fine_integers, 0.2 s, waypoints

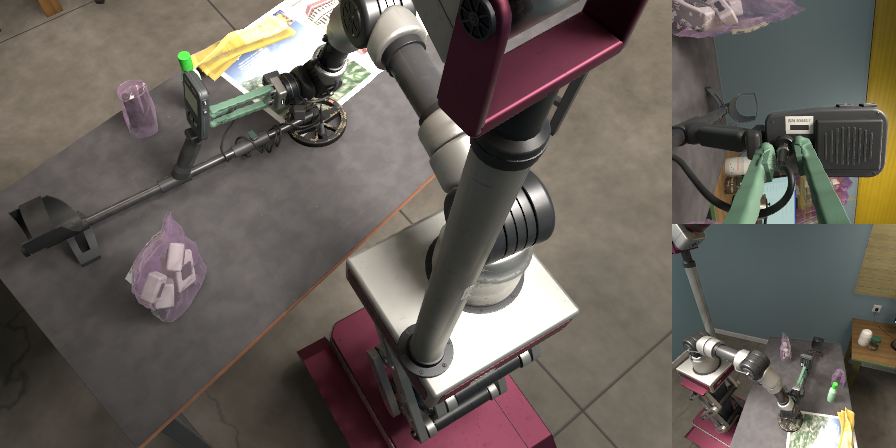R 595 249 181, -4 99 12, -17 -13 98, 18. Camera -215 412 1142, 42 -23 -88, -49 -87 0
59468,24889,18135,-2219,20100,22748,1801

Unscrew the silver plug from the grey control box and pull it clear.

59467,24707,18013,-2172,20171,22724,2613
